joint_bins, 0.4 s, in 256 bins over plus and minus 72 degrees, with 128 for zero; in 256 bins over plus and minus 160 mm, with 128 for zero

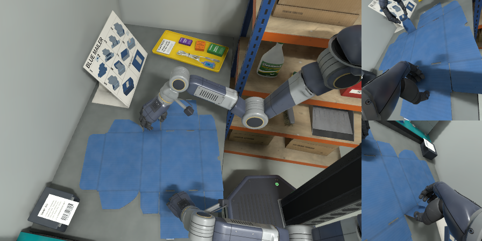R joints 3 40 10 69 12 -79 -47, 625 -241 913, 3 -16 -99, 84 54 -6, 38, tips 15 20 124, 21 73 125, 4 73 125, -12 74 121, -27 75 109. L joints -2 25 -6 74 29 -78 -53, 518 71 823, -3 5 -100, -49 87 6, 36, tips 15 -21 125, 21 -71 126, 4 -72 125, -12 -72 122, -28 -74 109. Torso joints 634. Base. Camera 549 269 1760, -2 -52 -85, -100 3 1

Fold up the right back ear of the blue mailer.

137 140 122 110 144 116 82 86 128 128 129 128 127 128 128 127 128 128 128 128 128 128 128 128 128 128 124 128 131 126 83 128 128 128 128 128 127 128 128 128 128 128 128 128 128 128 128 128 128 128
